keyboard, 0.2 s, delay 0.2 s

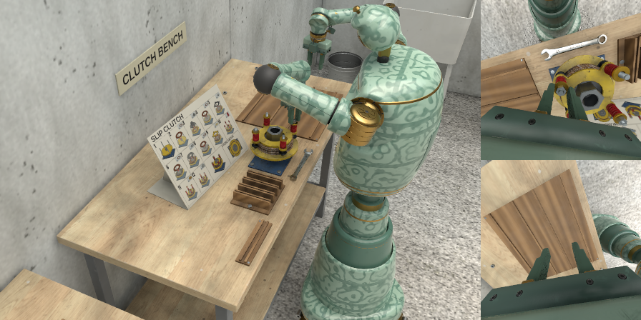R 317 1057 1946, 0 100 0, 81 0 -58, 43. L 203 1113 1615, 0 100 0, -79 0 -61, 25. Base. Camera 1273, 0 63 78, 100 1 0

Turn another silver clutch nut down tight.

L> q15
